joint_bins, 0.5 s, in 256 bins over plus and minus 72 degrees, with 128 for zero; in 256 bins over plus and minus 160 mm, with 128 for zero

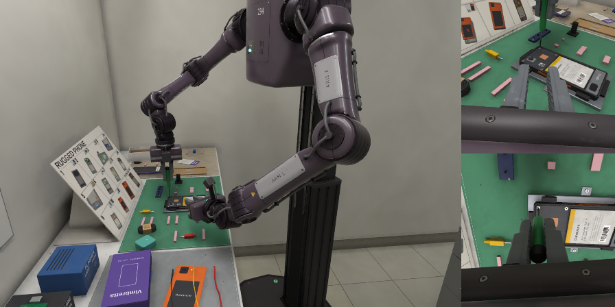R joints 42 41 -72 90 -71 -34 43, 406 -180 102, 0 0 -100, -100 9 0, 14. L joints 7 36 -62 76 -12 34 -166, 354 6 90, 31 -93 -21, -95 -31 0, 20. Torso joints 935. Base. Camera 504 862 562, -30 -89 -34, -95 32 0

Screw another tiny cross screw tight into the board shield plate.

116 125 145 127 122 119 226 0 128 128 128 128 128 128 128 46 128 128 128 128
